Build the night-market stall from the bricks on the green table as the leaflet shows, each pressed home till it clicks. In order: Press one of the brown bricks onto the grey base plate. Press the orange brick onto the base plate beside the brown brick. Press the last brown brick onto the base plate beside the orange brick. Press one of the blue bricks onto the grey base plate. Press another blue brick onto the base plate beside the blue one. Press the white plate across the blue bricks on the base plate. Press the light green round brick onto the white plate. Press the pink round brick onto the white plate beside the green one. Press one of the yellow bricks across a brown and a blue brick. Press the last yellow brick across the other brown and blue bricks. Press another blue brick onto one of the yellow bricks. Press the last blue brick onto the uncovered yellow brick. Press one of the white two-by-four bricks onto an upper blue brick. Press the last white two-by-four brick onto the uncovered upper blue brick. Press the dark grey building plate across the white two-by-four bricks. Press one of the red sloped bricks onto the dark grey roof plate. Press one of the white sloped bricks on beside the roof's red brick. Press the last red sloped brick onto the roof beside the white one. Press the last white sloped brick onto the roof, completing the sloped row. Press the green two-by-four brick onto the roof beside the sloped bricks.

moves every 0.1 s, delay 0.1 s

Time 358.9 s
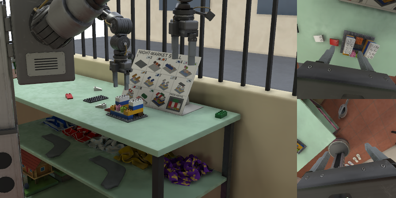C516 R529549541500600500534500406110e509470484 L467603683500600501570500429070e430509723

L477507533e461503517
L474524538e458513517
L471533540500499500500e458519514
L470533541
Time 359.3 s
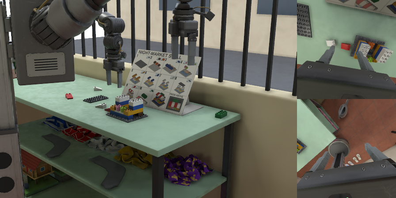C516 R529549541500600500534500406110e509470484 L458609696500600500570500429070e418511728

L469529543500500500500
Re500500499 L467523545e449519507
L465515548e448513504
L464509549
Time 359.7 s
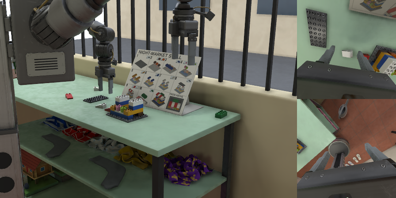C516 R529549541500600500534500406110e509470484 L442621717500600500570500429070e392520733

L466506548
L468506544
L478509531
L487512519
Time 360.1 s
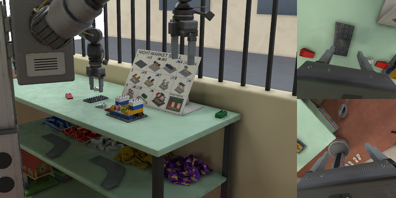C516 R528549541500600500534500406110e509470484 L429624735500600500571500429070e378522732

L495509508
hold
hold
hold
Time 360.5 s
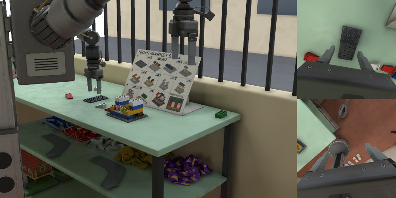C516 R529549541500600500534500406110e509470484 L428626737500600500570500429070e378522732

hold
hold
L502506499500499500500
L504512498
L504515499500499500500
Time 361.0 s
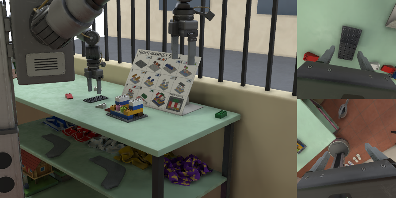C516 R528549541500600500534500406110e509470484 L428628737500600500571500430070e380523732

L503515499500499500500
L502513499
L500510500
L499506500
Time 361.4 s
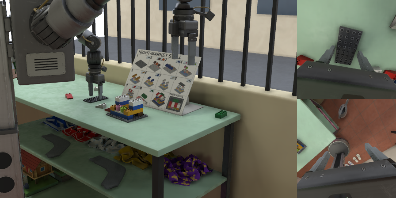C516 R529549541500600500534500406110e509470484 L430633737500600500572500430070e383525732

hold
hold
hold
L500499500500500500460
L500499500500500500460
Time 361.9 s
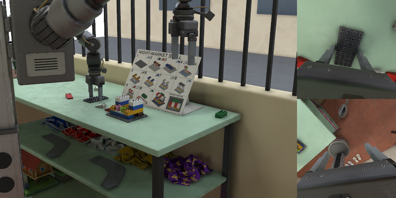C516 R529549541500600500534500406110e509470484 L429635737500600500572500430070e383525732

L500500500500500500460
L500500500500500500460
L500500500500500500490
L500500500500500500490
L501493499500499500490
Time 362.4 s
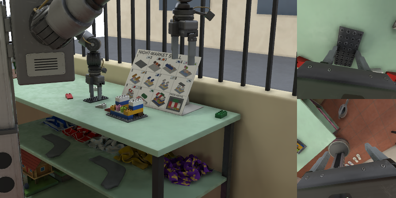C516 R529549541500600500534500406110e509470484 L429635737500600500572500430057e383525732

L502482498
L507471491500494500500
L514464480500486500500
L522465469500480500500
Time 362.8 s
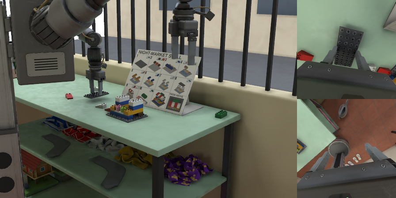C516 R528549542500600500534500406110e509470484 L432626734500600500576500435057e381523732

L526473464500477500500
L529481461499475501500
L530485460499473501500
L530487459500472500500
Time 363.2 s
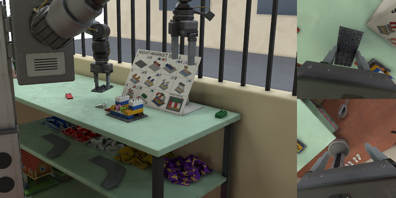C516 R529549541500600500534500406110e509470484 L444614717500600500595500470057e392520733

L529487459500473500500
Re500499500 L529487460499473500500e544493494
Re500499500 L530487460499473500500e548487491
L530487459500473500500e550485488
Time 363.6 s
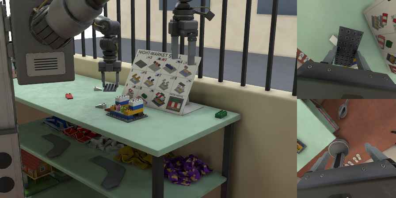C516 R528549541500600500534500406110e509470484 L455610702500600500600500504057e406519732

L530486459500472500500e549487485
L529487460500472500500e549483481
L529489459499472500500e549482477
L529494461499474500500e545489477
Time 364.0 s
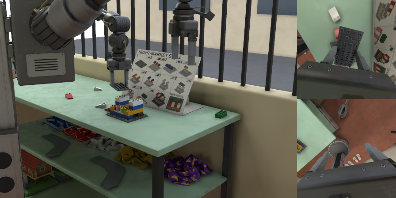C516 R529549541500600500534500406110e509470484 L470604682500600500588500548057e432510722

L526502464500476500500e542500475
L520510472500481500500
L511518484500489500500
L505517494499495499500
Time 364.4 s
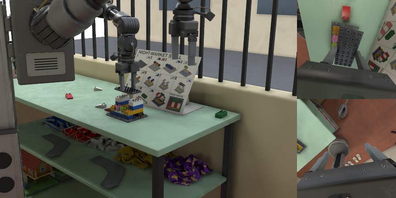C516 R529549541500600500534500406110e509470484 L478607670499600501572500569057e446512714

hold
hold
hold
hold
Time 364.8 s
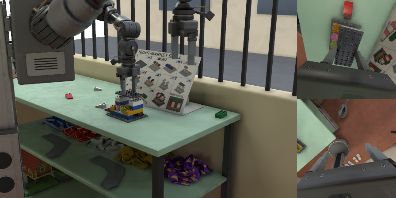C516 R528549542500600500534500406110e509470484 L478610670500600500571500570057e446514714

L500500500
hold
L499504500
L500508500500501500500
